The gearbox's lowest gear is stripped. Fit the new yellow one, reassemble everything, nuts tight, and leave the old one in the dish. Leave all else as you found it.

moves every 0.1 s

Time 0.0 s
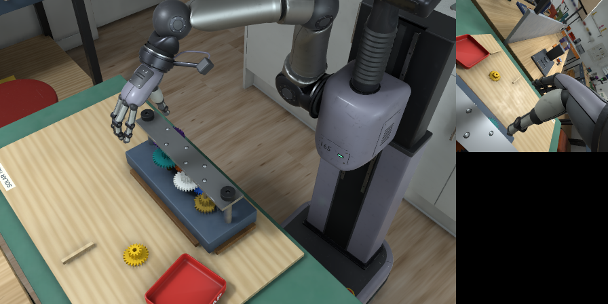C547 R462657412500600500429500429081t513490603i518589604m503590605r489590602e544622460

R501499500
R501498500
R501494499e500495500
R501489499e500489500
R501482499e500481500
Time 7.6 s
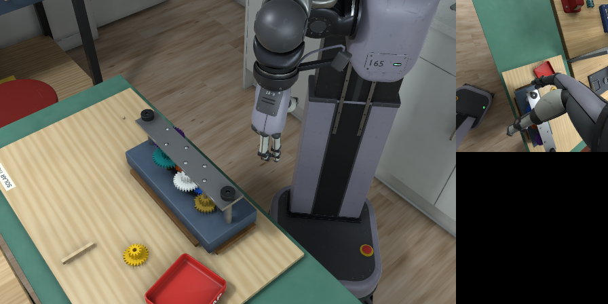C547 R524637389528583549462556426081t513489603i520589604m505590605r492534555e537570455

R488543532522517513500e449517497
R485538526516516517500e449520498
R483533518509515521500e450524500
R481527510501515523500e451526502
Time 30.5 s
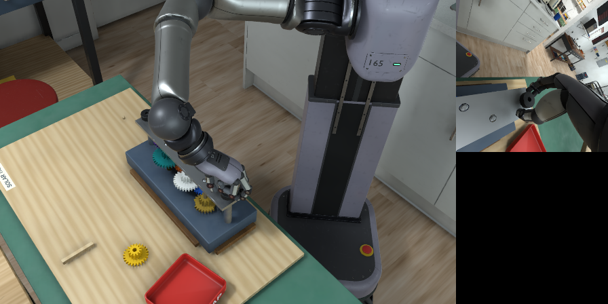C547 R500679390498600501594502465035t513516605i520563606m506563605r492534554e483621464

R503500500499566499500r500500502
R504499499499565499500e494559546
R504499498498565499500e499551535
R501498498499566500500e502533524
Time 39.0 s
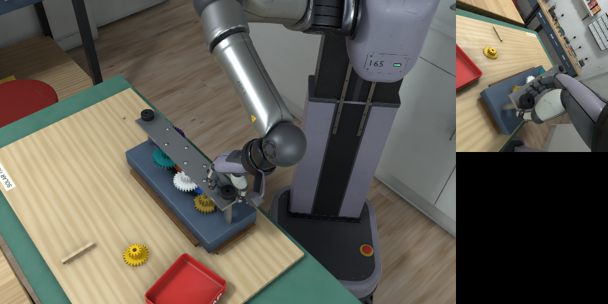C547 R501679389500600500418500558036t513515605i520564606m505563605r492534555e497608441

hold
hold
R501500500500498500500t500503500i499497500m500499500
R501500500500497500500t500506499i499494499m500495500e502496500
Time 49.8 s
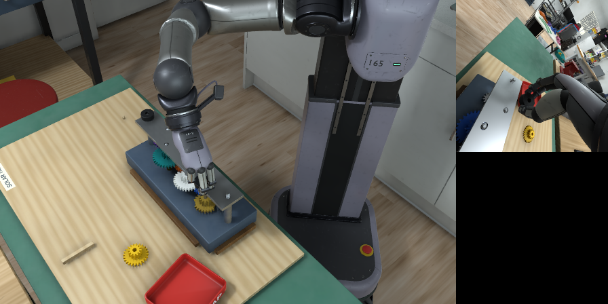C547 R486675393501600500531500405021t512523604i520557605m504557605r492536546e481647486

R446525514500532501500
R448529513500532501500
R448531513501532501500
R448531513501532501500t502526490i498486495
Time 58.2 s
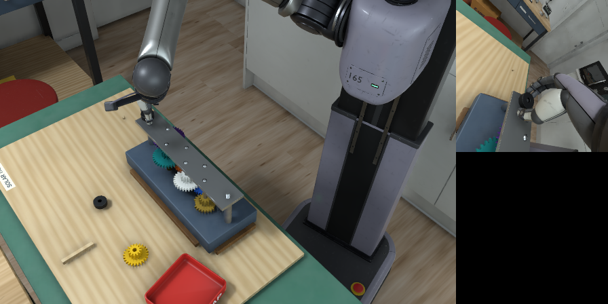C547 R457680444500600500473500596032t513517604i520561605m505561605r492534555e485607486

Ri500496500m500495500
Rt500504500i500496500m500495500
Rt500504500i500501500m500501500
Rt500501500
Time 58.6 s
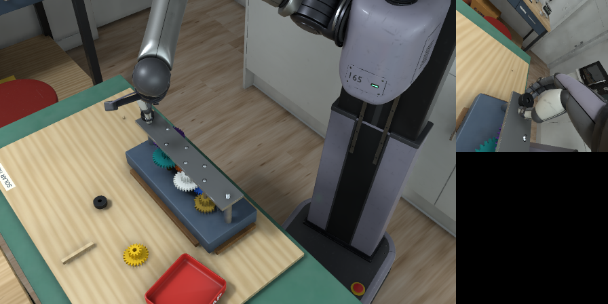C547 R456680444500600500473500596026t513520604i520559605m505558606r492534555e486607486

Rt500506498i499496499m500496498r500500499
Rt501513496i499491498m500490497r500500497
Rt502520494i499488497m500488496
hold
R501499499500496500500i499490498r500500498
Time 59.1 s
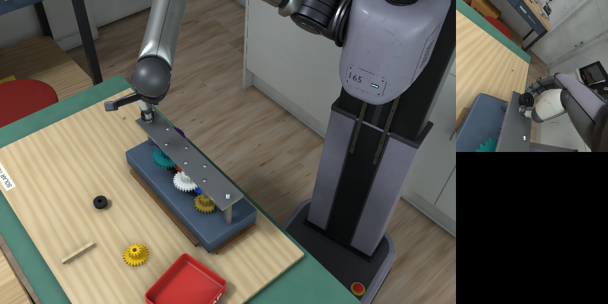C547 R457680444500600500473500596023t513522604i520558605m505557605r492534553e485607486

R501499499500490500500r500500498
R501499500499475500500r500500498
R501499500500457500500r500500498e503502530
R500499500500442500500
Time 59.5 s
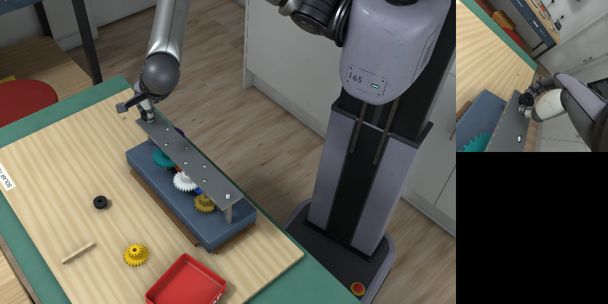C547 R457680444500600500449500586022t514522604i520558605m505557605r492534550e486607491

R500499500500435500500t501519494r500500498
R500499500500441500500e508533558
R501499500500454501500
R501499499500466501500m500492497r500501499e506561542
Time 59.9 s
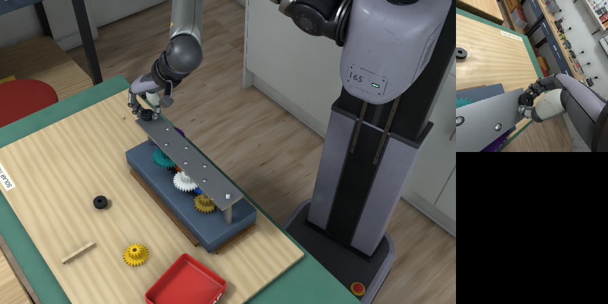C547 R457680444500600500405500532022t514522604i520557605m505556605r492534548e489616509

R501499497500472500500
R501500497500474500500e510594522
R501500498500472500500e516577516
R501500499501460500500m500491497r500501499e524553520
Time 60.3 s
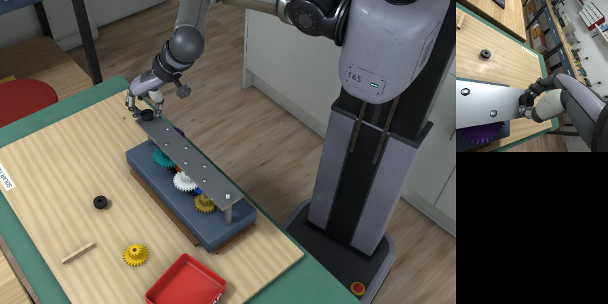C547 R457680444500600499400500498022t513522604i520557605m505557605r492535548e492645519

R501500499501446500500e529536526
R501500500500437500500
R501500501500433500500
R501500500500432500500
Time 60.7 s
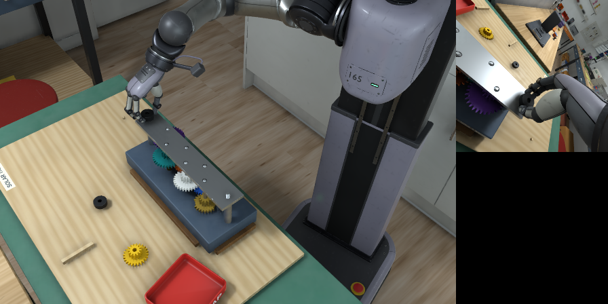C547 R457680444501600500419501442022t512522604i520557605m504557605r492536547e501656526

R501500499500432500500
R501500499499432500500
R501499499499432500500
R501499499499432499500
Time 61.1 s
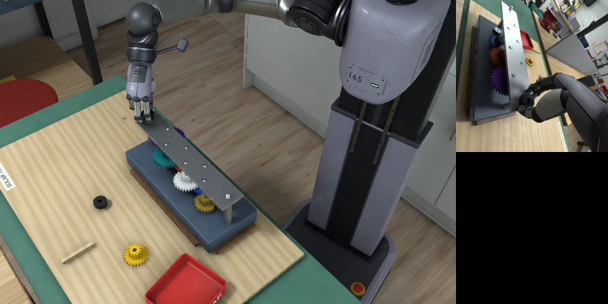C547 R457680444500600501487501401022t513522604i520557605m504557605r492536547e498651525

R501499499500431499500
R501499499500432499500
R501499499500432500500
R501499499500432500500
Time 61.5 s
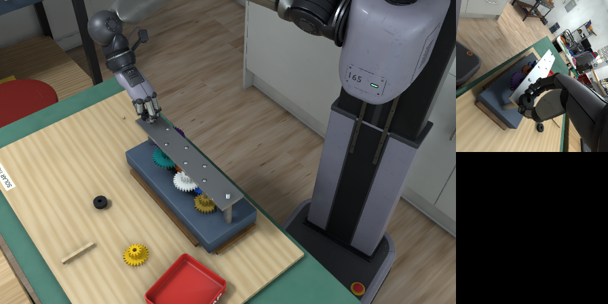C547 R456680444500600500572500431022t513522604i520557605m504557605r492536547e487627511

R502499498500432500500
R502499498500432499500
R502499498500437499500
R502499499500457499500
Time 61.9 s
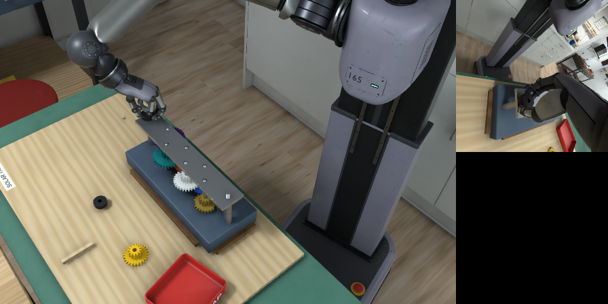C547 R456680444500600500600500504022t514522604i520557605m504556605r492536547e483617490

R502499499500478500500
hold
R502499500
Rt498513496i499494498m501495498
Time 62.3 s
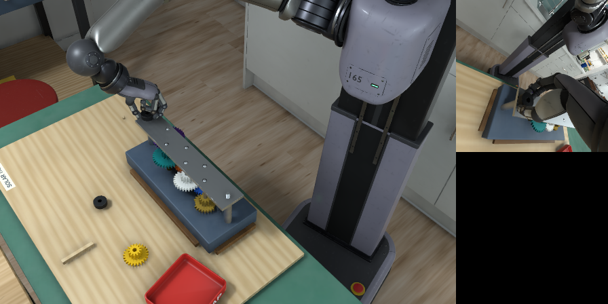C547 R456680444500600500597500524022t515522604i520557605m505556605r492536547e482616486

Rt498509498i499496499m500497499
R502499500500502500500t500503500i500499500m500499500
R502499500500504500500t500499500i500501500m500501500
R501499500500509500500t500499500i500502500m500502500
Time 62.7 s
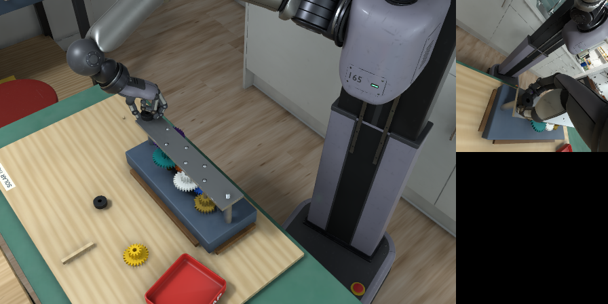C547 R456679444500600500598500522025t515520605i520558605m505557605r492536547e482616487

R501500500500517501500t500498500i500503500m500503500
R501500500500535501500t500497500i500504500m500505500e502508527
R501499501500552501500t499496500m500505500r500499504
R501499501500564500500r500498505
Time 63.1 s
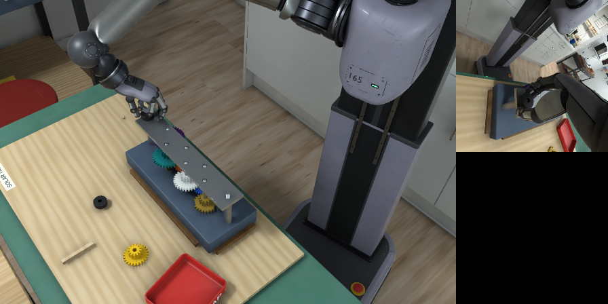C547 R456680444499600500599501485033t514517605i520562605m505562605r492535548e483618494

R501499502500568500500r500498506
R502499500499568499500t499500500r500499505
R503499498499568499500e526576559
R503500496499568500500
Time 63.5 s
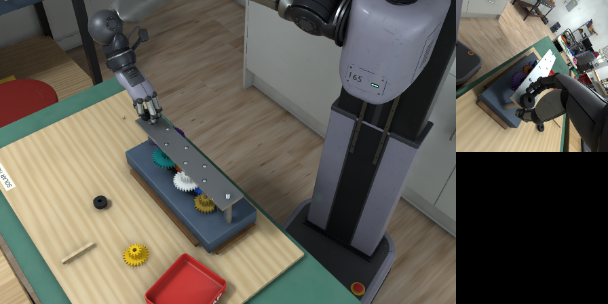C547 R457680444500600501557501418035t513515605i520563605m505563605r492533554e489633516

R500499499499569500500
R500498500499570500500r500500501
R500498501499570500500e525531518
R500499500500569501500
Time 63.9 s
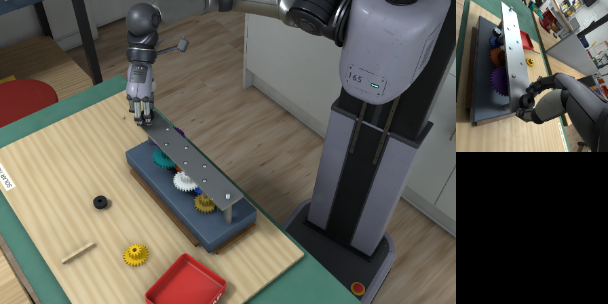C547 R457680444500600501477501403035t513516605i520563605m505563605r492533555e500653526

R500499499499569501500
R500499499499569501500e493490496
R500498498499569501500
R500498498499569501500
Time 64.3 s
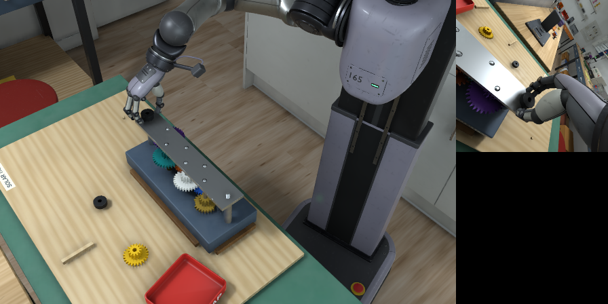C547 R457680444501600501413501452035t513516605i520563605m505563605r492533556e499651526

R500498498500569501500
R500499499500569501500
R499499500500569502500
R500498500500569502500
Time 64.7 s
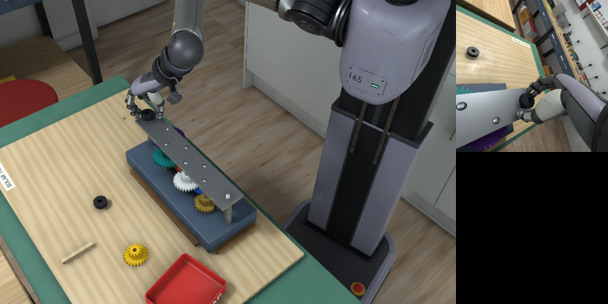C547 R457680444501600500405501532035t513516605i520563605m505563605r492533556e487628511

R501498499500569501500
R501499498500568501500e494460442
R501499498500563501500e500464447
R501498498500543501500
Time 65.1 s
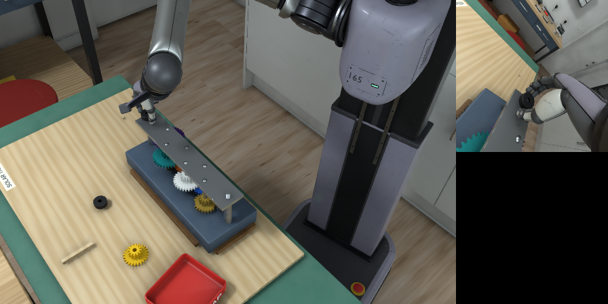C547 R456680444500600500459500591035t513516605i520563605m505563605r492533556e484612491

hold
R502498500500506500500
hold
hold
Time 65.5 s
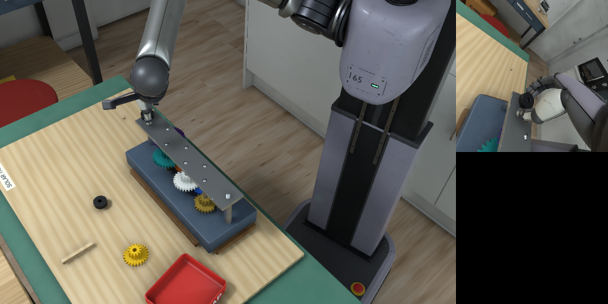C547 R457679444500600500477500597035t513516605i520563605m505563605r492533556e485610487

R501500500500499500500t499506500i499495500m501495500e501497500
R501500500500498500500e502495499
R501499501500498500500t500505500i500495500m500495500e502495500
R501499500t500505500i500499500m500495500
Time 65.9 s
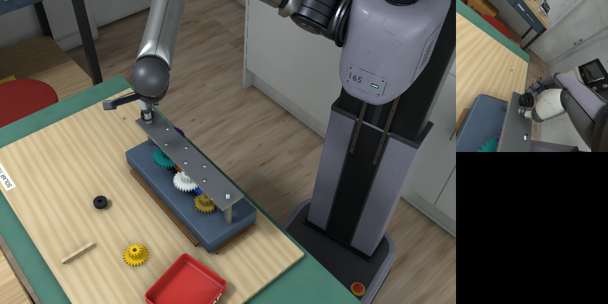C547 R456680444500600500475500597026t512520605i520559606m506559605r492533556e485608486

Rt500503499i500498499m500499499
R501499499500499500500t501508498i499496499m500498499r500500499
R501499500500494500500t501512497i499494499m500496498r500500497e502496502
R501499500500485500500t501509498i499495499
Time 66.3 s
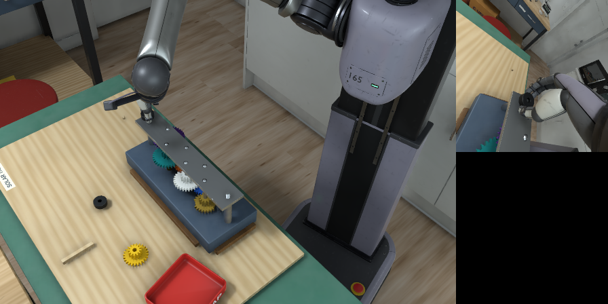C547 R456680444500600500474500597024t513522604i520558605m505558605r492533555e485608486

R501499500500467500500r500500497
R500499501500450500500t500509498r500500498
R500499501500438500500r500500498e505517554
R500499501500436500500t500511497i500495499m500496499r500500498
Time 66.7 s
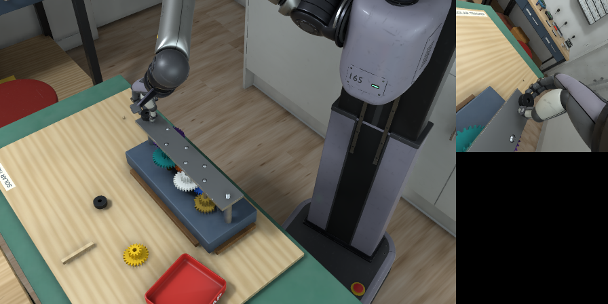C547 R456680444501600500429500570024t513521605i519558605m505557605r492534551e487608496

R501499500500447501500t500513497i500495499m500496499r500500498e506541556
R501499500500461501500t500514496r500500498
R501499499500471501500r500501498e506550534
R501499498500475500500i499495499
